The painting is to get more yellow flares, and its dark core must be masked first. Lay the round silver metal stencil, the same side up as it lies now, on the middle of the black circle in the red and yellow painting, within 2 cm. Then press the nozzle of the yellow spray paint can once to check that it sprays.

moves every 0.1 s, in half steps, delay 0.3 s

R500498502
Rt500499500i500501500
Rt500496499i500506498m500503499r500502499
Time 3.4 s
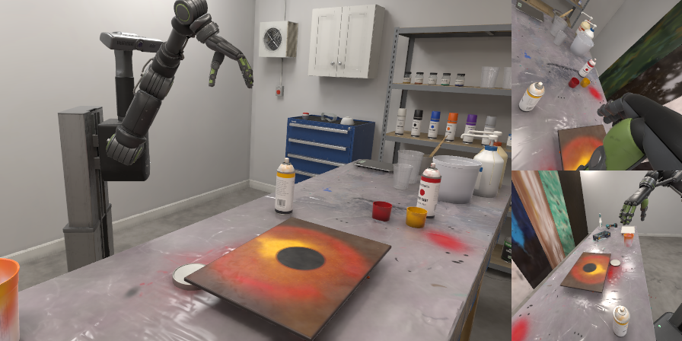C515 R482512519500600500599500510083t516498613i525600610m507602614r489602610l471598591e422515559

Rt500490497i500509495m500508496r500506497l499503498
Rt500486494i500513492m500511493r500510495l498507495
Rt500487494i500511493m500512492r500511493l498510493
Rt500493496i500507495l497511491
Rr500505496
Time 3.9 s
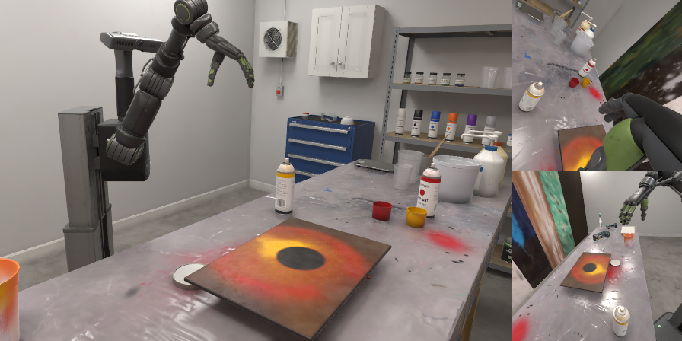C515 R482511518500600500599500510083t516489611i525608605m507609611r489607607l470599590e422515558

Rr500504497
hold
R495510495498498500500l500501499
R492528483497494497500
R486550466493490496500
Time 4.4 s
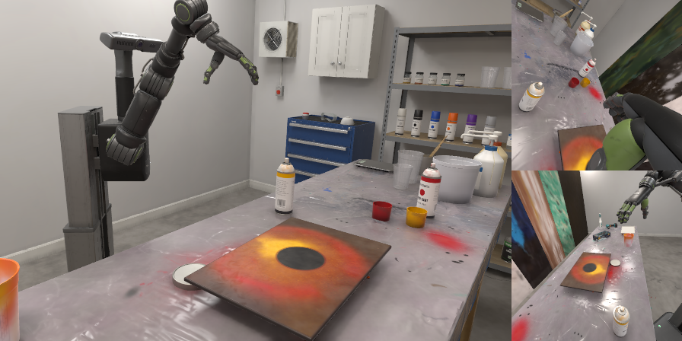C515 R482511518500600500599500510083t516483607i525615601m507617605r488616601l467610581e422515558

R484568450489486493500
R480580439485480492500
R479588435484474490500
R478590432482472489500
R478592432480470489500
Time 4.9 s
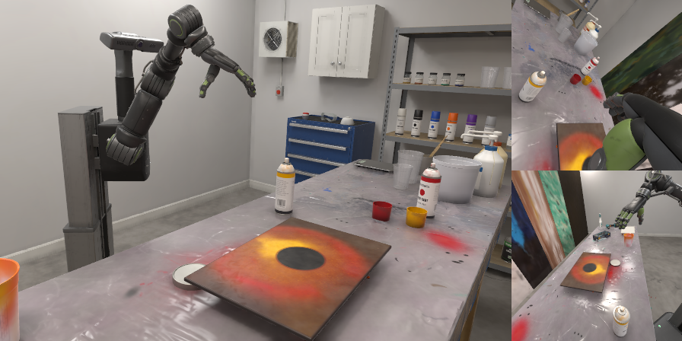C515 R480524509505600494598497520083t516483607i525615600m507617605r488617601l467611580e422515562

R478590432478468488500
R479586435478466488500
R481584437479466486500
R480584439479468486500
R478584439479468486500e510516443
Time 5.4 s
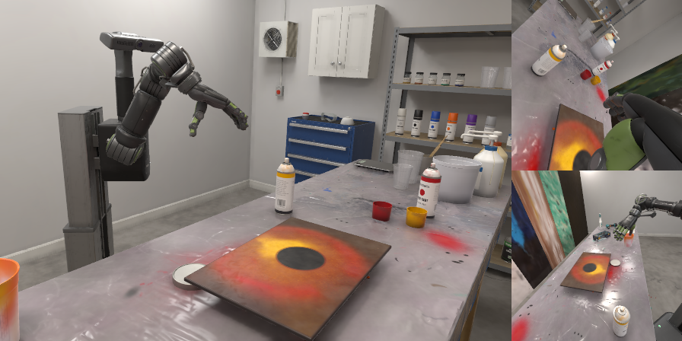C515 R475546492518597481589493545083t516483607i525615600m507617605r488617601l467611580e421515556

R479584437478468488500
R479586435478468488500
R480590433476468488500
R478594432479468486500
R479594435481470487500
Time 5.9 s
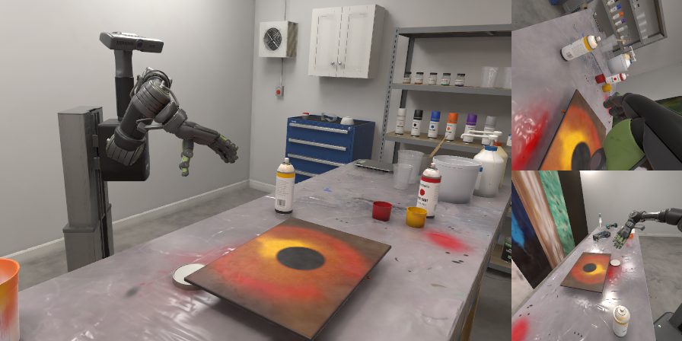C515 R471567476534590472573494569083t516483607i525615600m507617605r488617601l467611580e422518542

R480600439482472489500
R483602446484476492500
R487604455487482493500
R488598464491488494500e488558441
R491588477e490548456
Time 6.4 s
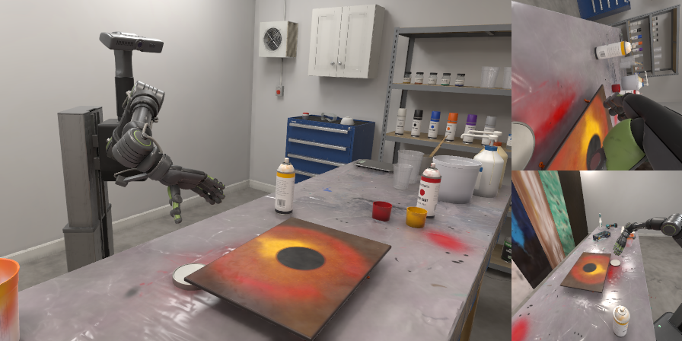C515 R466591460550581470553499585083t516483607i525615600m507617605r488617601l467611580e421530522

R495576488496498499500e493538469
R499556498
R500542502
R500522502
hold
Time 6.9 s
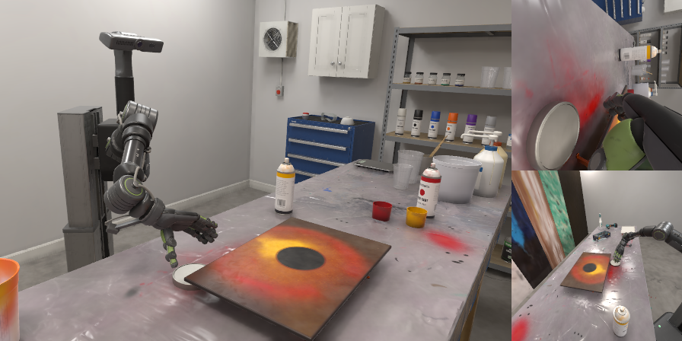C515 R465612454554579469548502588083t516483607i525615600m507617605r488617601l467611580e419541512

R499500504
hold
hold
hold
hold
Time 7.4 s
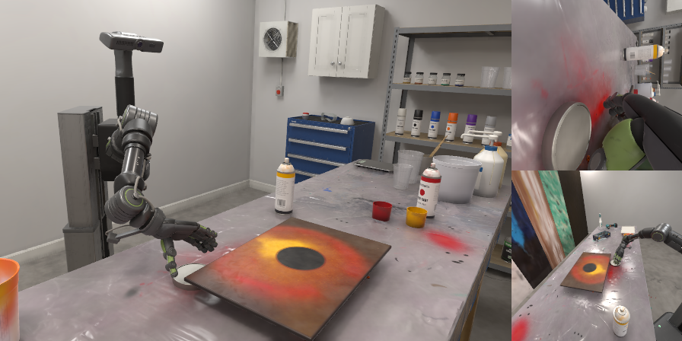C515 R465615454554578469548502588083t516483607i525615600m507617605r488617601l467611580e419542511

hold
R501496504
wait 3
R498512501
R498524500
R498534500
R500534500500502500500
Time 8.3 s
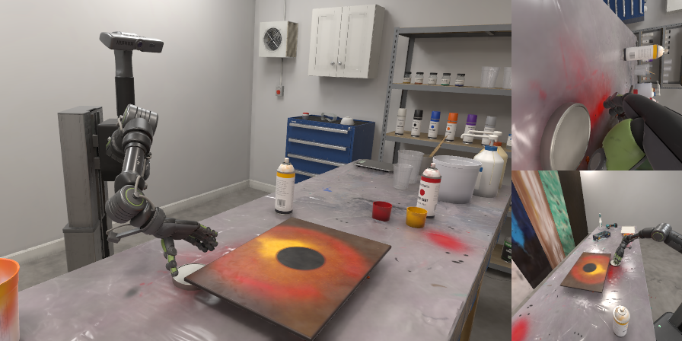C515 R465615454554579469548502588083t516483607i525615600m507617605r488617601l467611580e420542511

R500528502
R499520504
hold
hold
hold
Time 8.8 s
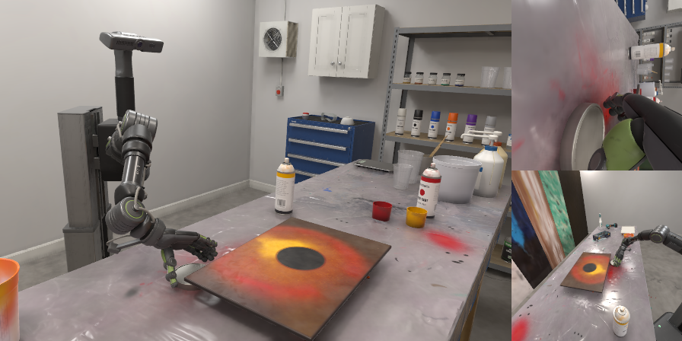C515 R465623454553579469549502587083t516483607i525615600m507617605r488617601l467611580e419546509

Rt500503500i500496503m500496502r500496503l501497503
Rt500509503i500490506m500491506r500491506l502492507
Rt500512505i500486508m500488508r500487508l503489509
Rt500511505i500487507m500488507r500487507l503490508
Rt500506503i500489505m500487504r500487505l502491506
Rt500500501i500491504m500487502r500489503l501491505
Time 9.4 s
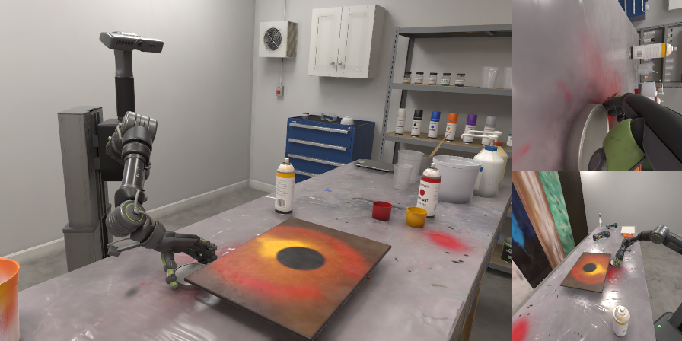C515 R465623454553579469549502587083t516488608i525609605m507612609r488611605l469606585e419546509

Rt500495497i500499500m500502499r500498501l500498501
Rt500502499i500499500m500504499
Rt501509502m500502500
R494492507
R487480511t501515502i500495502m500493502r500496500l501498501
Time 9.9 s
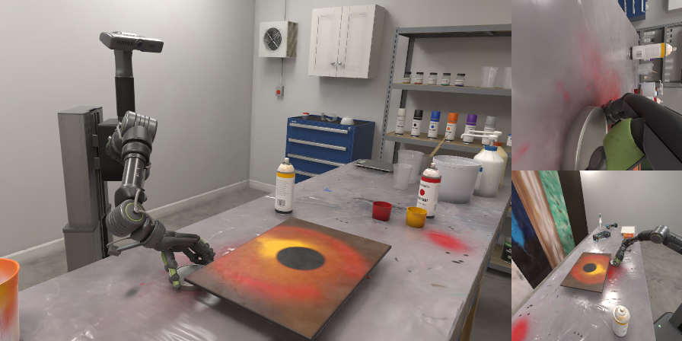C515 R465623454553579469549501587083t516488610i525600610m507601614r489598611l471594593e419546509

R482454516500502500500t500513501i500494502r500494500l501496502
R483432516500506500500t500509500i500492503
R496406516500514500500m500494501e501440544
R517394513500522502500e503436552
R557408510500530502500
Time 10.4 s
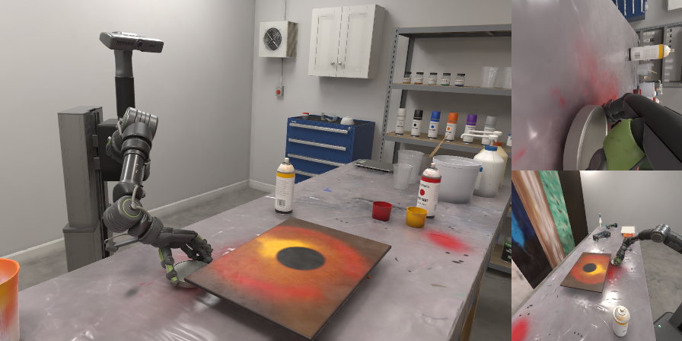C515 R462618456553579468550501587083t516494611i525603609m507602614r489594611l471593593e420540513

R594438511500536500500
R619472512500540500500
R628488510500542500500
R628496510500542500500
R628496510500542500500
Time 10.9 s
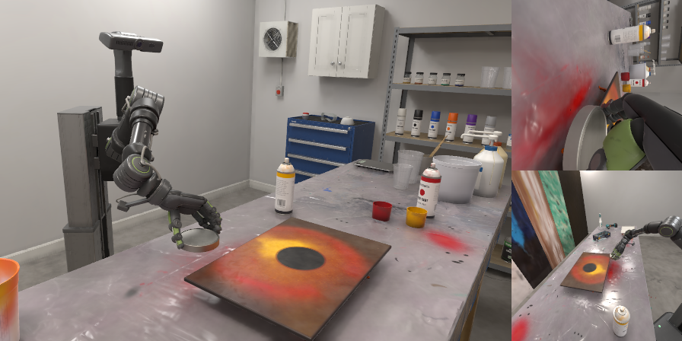C515 R473598458544579457568502573083t516493611i526603609m507600614r489593611l472592594e425529526

R628498510498540500500
R626500507498538500500
R621504504499534498500
R612506499499528498500
R593512493499520498500
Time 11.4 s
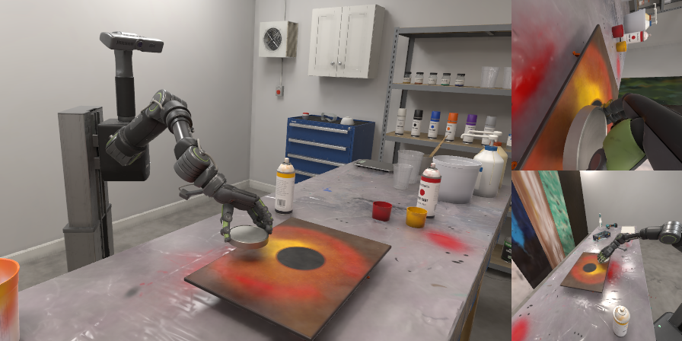C515 R504598459526579445589503546083t516493611i526603609m507600614r489593611l472591594e439536536

R575514488499512498500
R550516484499506498500
R528514487
R511508490
hold
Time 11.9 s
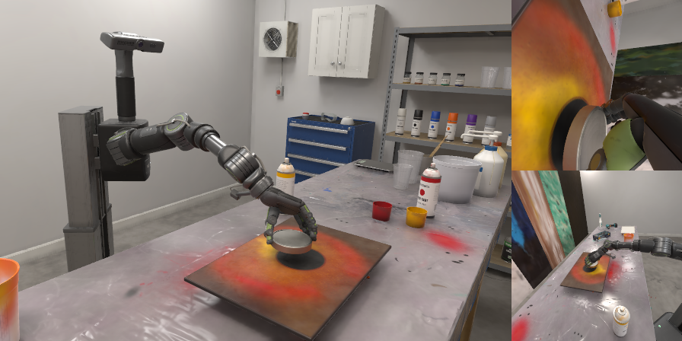C515 R527601458515579441596502528083t516493611i526603609m507600614r489593611l472591594e446555532

R498498501500500500500
hold
hold
hold
Rt500510501i499492503m500496500
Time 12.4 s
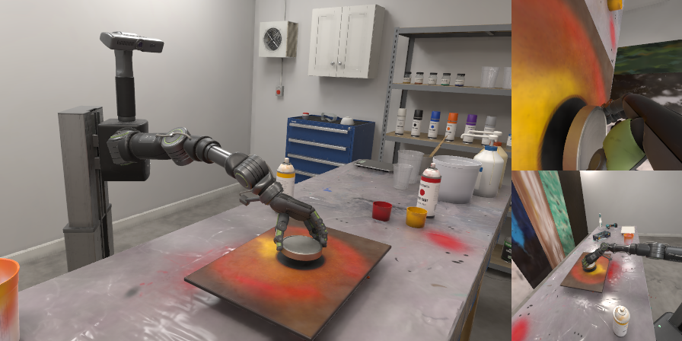C515 R530602456515579441596502528083t516493611i526603609m507600614r489593611l472591594e445560528

R496496501
R494496500
hold
R495496503
hold
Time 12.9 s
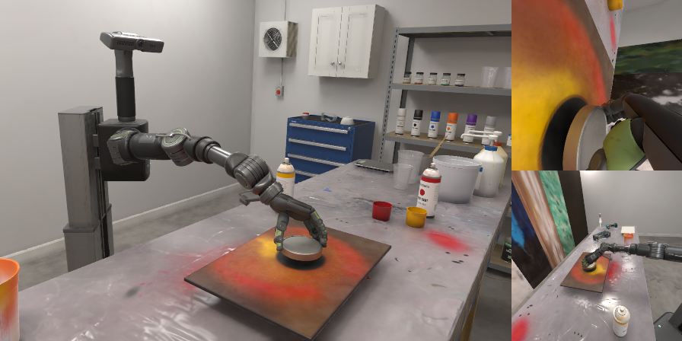C515 R530602456515579441596502528083t516493611i525603609m507601614r489593611l472591594e445560528

R497496503
hold
R499502504
R499512506498500500500
R500518506
R499520506
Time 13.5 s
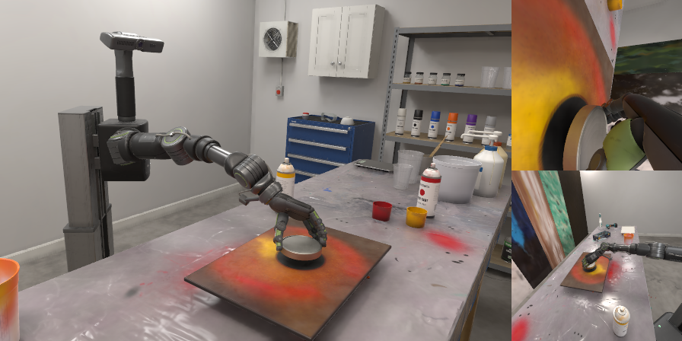C515 R530602456515579441596502528083t516493611i525603609m507601614r489593611l472591594e445560528

R499518504
R498514501
R498508501
hold
hold
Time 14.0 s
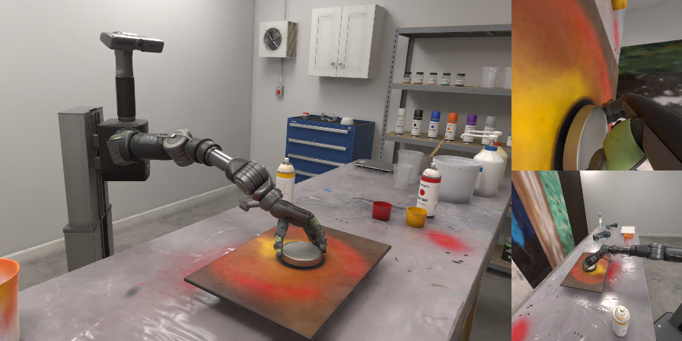C515 R530607457515579440596502528083t516493611i525603609m507601614r489593611l472591594e446561529

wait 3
Rt500505501i500496502m500497501
R497496503t500499500i500499500m500499500
Rt500499499i500501499m500501500r500501500l500501500
R498494501t500499499i500503499m500502500r500502500
Rt500499498i500503498m500503499r500503500l500502499
R496492501t500499498i500504497m500504499r500503500l500502499
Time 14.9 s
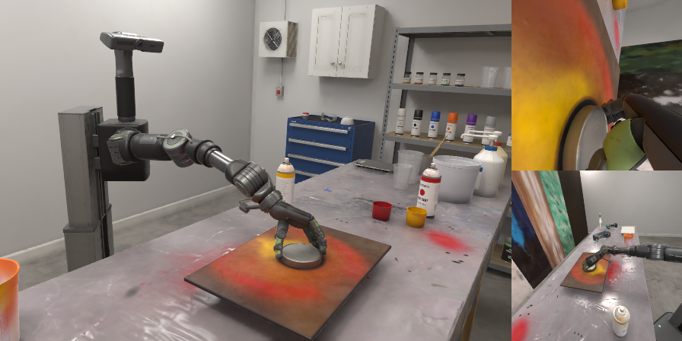C515 R530608457516579441596502528083t516491611i525604608m506601614r489593611l472592594e446561529

R495484503t500492497i500510493m500512493r500511497l498509494
R496472507t500491497i500511491m500512493r500515493l497514491
R495452513t500494499i500508494r500516492
R492432523t500501500
R491416545504498499500i500500499m500501499l499503497
